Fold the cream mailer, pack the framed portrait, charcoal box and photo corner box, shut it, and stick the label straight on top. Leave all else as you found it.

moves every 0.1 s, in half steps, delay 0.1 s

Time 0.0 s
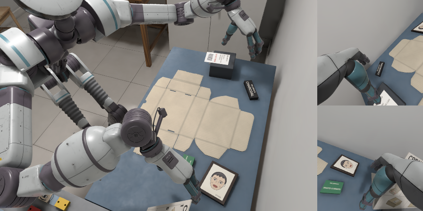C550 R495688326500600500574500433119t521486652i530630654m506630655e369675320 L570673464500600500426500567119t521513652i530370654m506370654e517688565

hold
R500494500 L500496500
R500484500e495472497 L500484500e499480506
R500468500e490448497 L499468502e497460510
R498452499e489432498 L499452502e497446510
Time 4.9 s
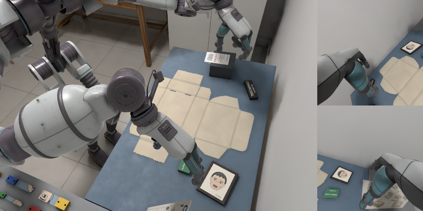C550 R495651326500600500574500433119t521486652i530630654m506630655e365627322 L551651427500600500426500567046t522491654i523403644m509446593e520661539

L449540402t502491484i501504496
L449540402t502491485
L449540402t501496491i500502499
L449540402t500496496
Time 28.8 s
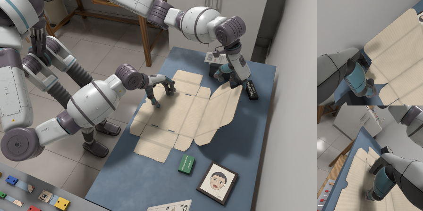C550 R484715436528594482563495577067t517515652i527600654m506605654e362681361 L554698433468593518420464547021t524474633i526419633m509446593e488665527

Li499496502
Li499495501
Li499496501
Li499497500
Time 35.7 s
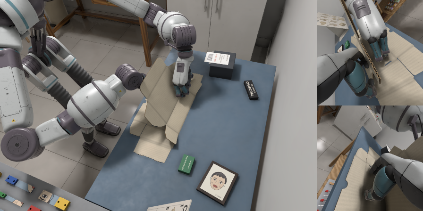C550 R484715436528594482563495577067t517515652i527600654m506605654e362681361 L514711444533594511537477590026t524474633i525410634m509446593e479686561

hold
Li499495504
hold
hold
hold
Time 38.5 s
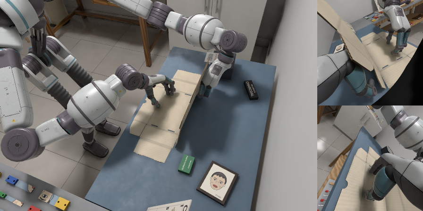C550 R484715436528594482563495577067t517515652i527600654m506605654e362681361 L532711439486598515550494587026t524474633i525410635m509446593e487671534

R503536490 L516500505500496496500
R504514489500496504500 L538484522497484489500
R509498480501496505500 L556468538495474481500
R517488468503496506500 L562460548493470477500
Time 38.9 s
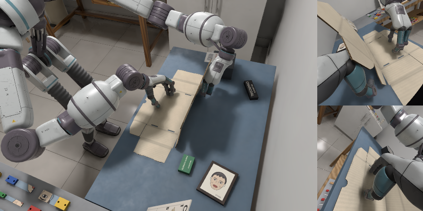C550 R484715435527595483562496578069t520514653i529603654m506605654e362680361 L537709441490599513543492590026t524474633i525410635m509446593e487671537

R520484454506496510500 L550460548492468479500
R521488445507494511500t500498500i500501500m500501500 L532466552493466484500
R521498441506494513500 L515476553492464490500e490516584
R523502442506494513500 L500484556493464496500e483522588
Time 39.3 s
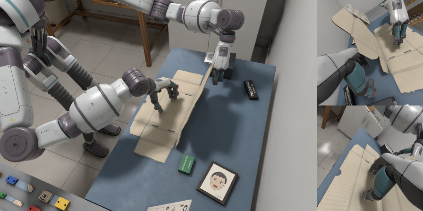C550 R488712425521597488560497580073t521511653i530605655m506605654e364675358 L547701451501600508520492598026t524474633i525410635m509446593e488673552

R523502442508496514500 L491486558491462499500
R523502442509496512500 L484488558492462502500
R523502442507496511500 L479488555493462500500
R521506445507496511500 L469492549493462500500
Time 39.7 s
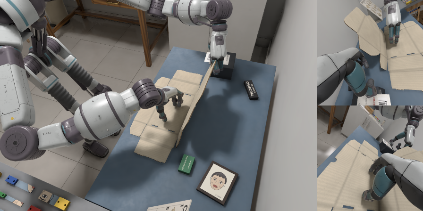C550 R493712414513599494557498582074t521511653i530605655m506605654e367672357 L545697463500600502493498600026t524474633i525410635m509446593e484678570

R517514456506496510500 L452500541493462500500
R510522476 L436504534494462499500
R505528491 L424508527495464497500
R499528497 L419510524495462497500
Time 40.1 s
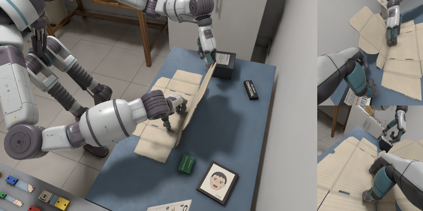C550 R495715406508600497555498583075t521510653i530605655m506605654e371671358 L535696471502600498467502594026t524474633i525410635m509446593e476684585

R498534499 L418512521494462499500
L422514519494462499500
R499534497i501500500 L420516509494464499500t500503502i499497502
L416520492497464498500t499505505i499495505
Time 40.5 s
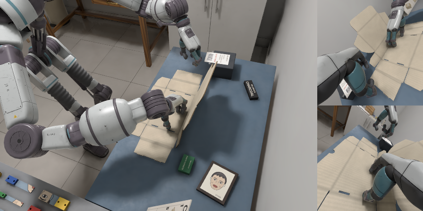C550 R495715407508600497555498583075t521510653i529605654m506605654e372671358 L518697475505600494443508582026t524474633i525409635m509446593e465691595

L411524470500466500500t498504505
Rt501501501 L408526448502468501500t499502503
Ri501500501 L409530434502470501500t500501501
L409530430502470501500
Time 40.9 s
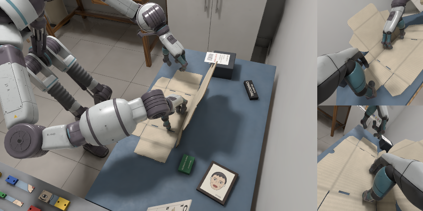C550 R496715407508600496556499583075t521510653i529605654m506605654e372671358 L499701469507600494425509566034t522479638i524405640m509446593e456702591

L408530432502472501500
L408530432503472499500
L417534437503474499500
L434544447502478501500
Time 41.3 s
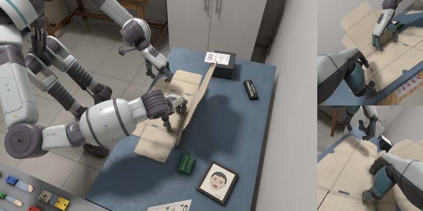C550 R496715407508600497556499583075t521510653i530605655m506605654e372671358 L480707456508600495413509549034t523480639i524405640m509446593e448713572

Ri501500500 L459552464502486501500
L485558482e475514499
L501550494e488506516
L505530499500500500500e495502513
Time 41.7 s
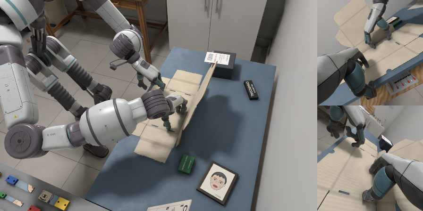C550 R496715406508600496556499583075t521511653i530606654m506605654e372671358 L473717450508600497409509541034t523480639i524405640m509446593e440719564

L504510498e498500503
hold
Rt501501500
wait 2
L504502498
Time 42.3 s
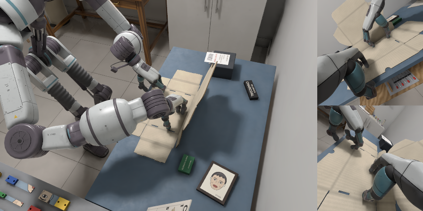C550 R496715406508600496556499583075t521510653i530605654m506605654e372671358 L473719450508600497409509541034t523480639i524405640m509446593e439719566

L504498498
Ri501500501
hold
hold
hold
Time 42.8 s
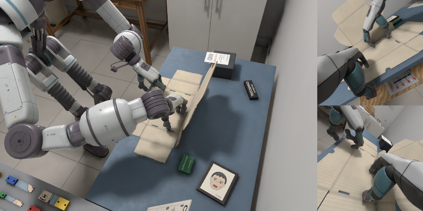C550 R496715406508600497556498583075t521510653i530605655m506605654e372672358 L473719450508600496409509541034t523480639i524405640m509446593e439719565

R498540499
R498544499
R497548498
Ri501501500
R498550496 L504504498
hold
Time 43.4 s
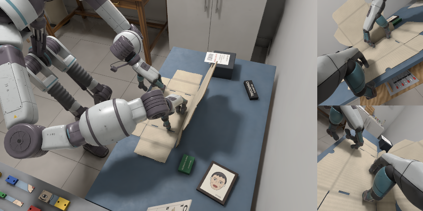C550 R496715407508600497556498583075t521510653i530605655m506605654e372672358 L472718450509600496409509541034t523480639i524405640m509446593e439719565

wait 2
Rt501502501 L507512492501498503500
L512518488501496503500
L515516486
L519508488
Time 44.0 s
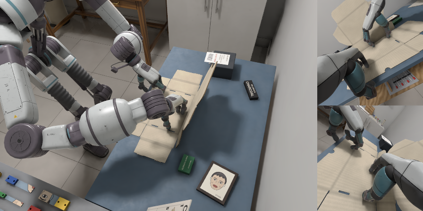C550 R496715406508600496556499583075t521511653i530606655m506605654e372672358 L473720450508600497409508540034t523480639i524405640m509446593e438719565

Ri501500500 L521508489
L521508489
Lt501500501
Rt501501500 L509506493499500497500
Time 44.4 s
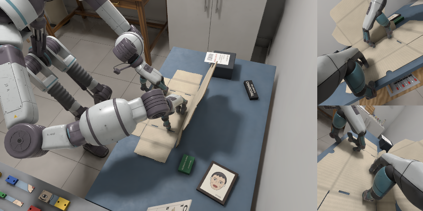C550 R496715406508600496556499583074t521511653i530606654m506605654e372672358 L476720448507600497409508540034t523480638i524405640m509446593e439719563

L505504496496500491500t501499501
L504502498493500484500
L502500497491500481500
L502498497490500478500t502498500e492498533
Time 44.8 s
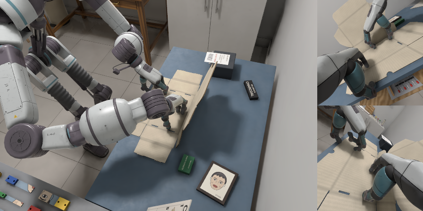C550 R496715406508600496556499583075t521510653i530606654m506605654e372672358 L476719448513599495409514540035t523481639i524405640m509446593e439719565

Ri501499501 L502496497489500475500
L503494499489500472500t502497499
L501492498487500471500t502495498
L502488497487500471500t501495498
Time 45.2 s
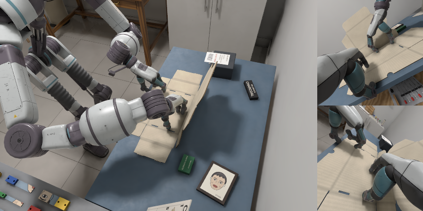C550 R496715406508600496556498583075t521510653i530605654m506605654e372671358 L476717448529595488413531538036t523482640i524405640m509446593e437719571

L503484495485500470500e492500530
L506482494485500470500t501494497
R498552499 L513476494490500478500
L518474490494500487500t502493497
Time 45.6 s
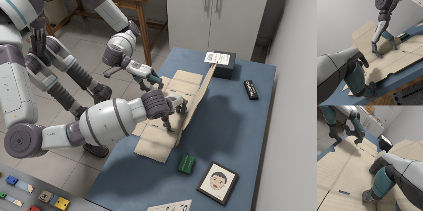C550 R496715406508600496556498583075t521510653i529605655m506605654e372672358 L475713449547586480421551535036t522482640i524405640m509446593e434719577

L519484488
Rt502502501
Rt502503501 L512504491
Ri503500501
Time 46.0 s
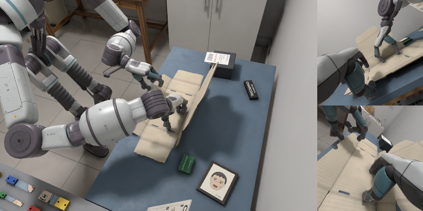C550 R496715406508600496556498583075t521510653i529605655m506605654e372672358 L476709448551583478424556534033t523479638i524405640m509446593e435719577

Lt502496499
hold
R497552498 L514496492
L525484489500500500500
Ri503501500 L538476483501502503500t502496500e532488482
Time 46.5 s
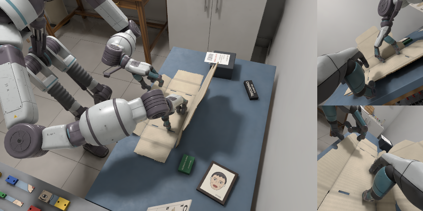C550 R496715406508600496556498583075t521510653i529605655m506605654e372672358 L477709448552583478425556534033t523479638i524405640m509446593e435719577

L545474478503502506500t502496500e540484472
L552482475504500509500e537486469
L556490473504500509500e533488468
L557500474504504509500t501497501e536484479
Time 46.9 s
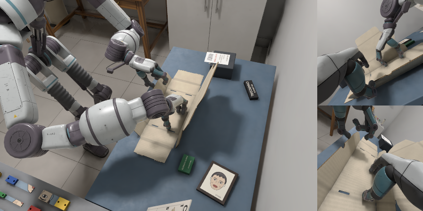C550 R496715406508600496556499583075t522511653i530606654m506605654e372672358 L483703445548585478423552535033t524479637i524405640m509446593e441717572

L558510476507512509500e539478497
Ri503500501 L556514480506516510500t500498501e541472510
L554520483506518510500t499499501
Rt501502500 L547524484504514509500
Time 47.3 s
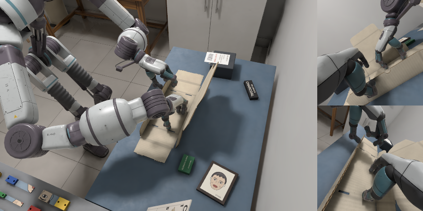C550 R496715406508600496556499583074t522511653i530606655m506605654e372672358 L492703441541589479422546542031t526477638i524405640m509446593e449713570

Rt500502500 L541526485504510509500t497502501
L536528486504508509500t496503501
L533528487507506509500t496503501
L527524490506504506500t496503501
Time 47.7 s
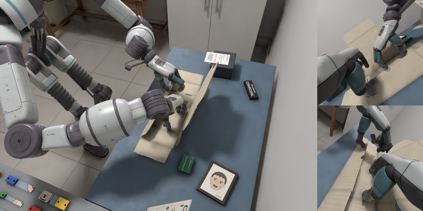C550 R496715406508600496556498583075t522511653i530606655m506605654e372672358 L499706438533592478422539549031t525477638i524405640m509446593e454709570

Lt496503501
Ri502499500 L511516497t496502501
Rt500502501
hold
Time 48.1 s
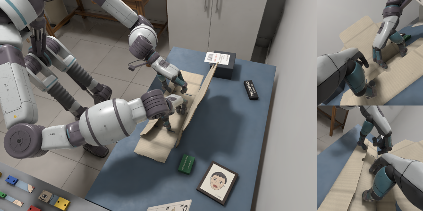C550 R496715406508600496557498582074t522511653i530606655m506605654e372672358 L501707437530593480422536552033t524479638i524405640m509446593e456708569

hold
L513522498
L515530498502502501500t496502500
L515536498
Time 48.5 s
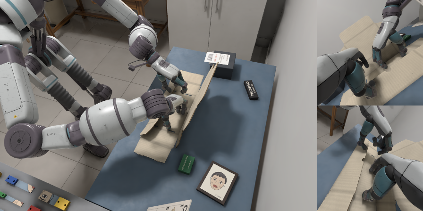C550 R496715406508600496557499582075t521511653i530606654m506605654e372671358 L501708437530593480422536551033t524479638i524405640m509446593e456708569

L515538498t496503501e499500513
L514534499t495502502
Ri503499501 Lt496504503
Lt495505503
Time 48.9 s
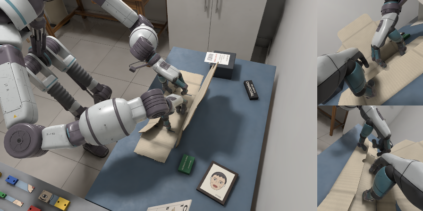C550 R496715406508600496557499582074t520511653i530606654m506605654e372672358 L501710437529594480422535552031t523476635i524405640m509446593e456708570

L514526499
Lt494505503
Ri503498500
Rt502501500 Lt494506503
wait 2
Ri501498501
hold
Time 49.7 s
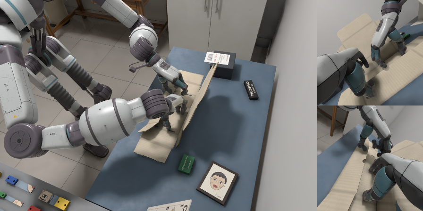C550 R495715407508600496556498583075t520510653i531606654m506605654e372672358 L501710437529594480422535552031t522477636i524405640m509446593e456708569

Rt503502500i500498501
hold
Rt503502501 L513524501t494506502
L503510506498498496500t494507502
Rt504502501i500498500 L488494512494496490500
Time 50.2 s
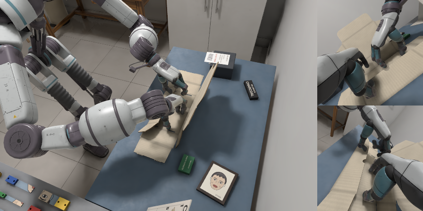C550 R495715407509600497556498583075t520510653i531606655m506605654e372672359 L501710437529594481422535552031t522477636i524405640m509446593e456708569

L474484517492494486500
L465482516490494485500t498501500
Ri499499501 L458490517490492485500t500499500
Ri499499501 L455500517492490486500t502497499e458522519
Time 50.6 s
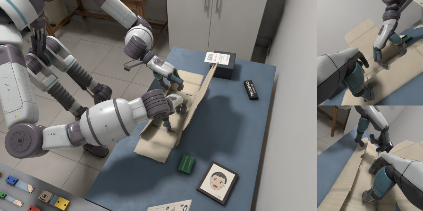C550 R496715407508600497555498583075t521509653i531605654m506605654e372672359 L496706441536590478423543547038t516483637i524405640m509446593e451711572

Rt504504501 L453512516496490491500t503496499e460522513
L459518515499490497500t505498501e464520506
Ri499499500 L474518508500492500500t505499502
Ri499500500
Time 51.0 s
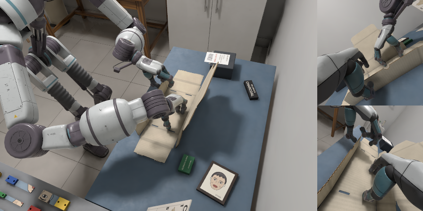C550 R496715407508600497555498584075t521510653i530605655m506605654e372672359 L487706444544587477423550540034t520480637i524405640m509446593e443715575

hold
hold
hold
hold
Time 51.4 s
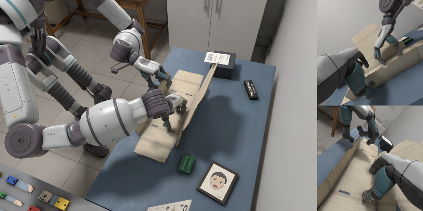C550 R495715407508600497555499584075t521510653i530605655m506605654e372671359 L485707445545587478423550539034t523479639i524405640m509446593e442716575

Rt505504500 L506508494
hold
hold
Rt505504501 L506506497
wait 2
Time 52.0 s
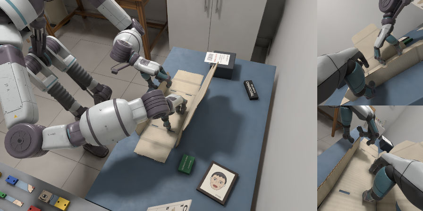C550 R495715407508600497555498584075t521510653i530606654m506605654e372672359 L485707445545587478423550539034t523479639i524405640m509446593e442716575

L509500508507510511500t501498498
Ri499499501 L515496518514520520500t500496499i500504499m499500499
Rt506504501 L520490526518524525500t500499498i500501498m499500500
L517492526517524526500t500500499i500500499
